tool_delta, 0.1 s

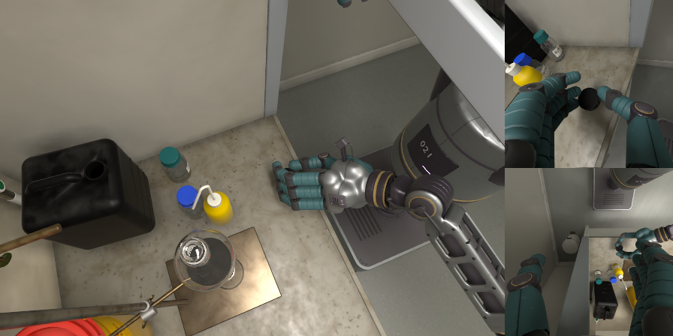R 143 364 590, 0 100 0, 37 0 -93, 202, tips 0 -119 232, 37 116 235, 0 116 235, -37 116 235. L 92 800 315, -74 55 39, 63 35 70, 36, tips 0 34 231, 37 -30 234, 0 -30 234, -37 -36 235. Camera 1786, -1 93 38, 100 2 0

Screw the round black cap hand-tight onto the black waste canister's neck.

R500500500500500500500 L542479474502499498485t500496499i500500500m500499500r500506498
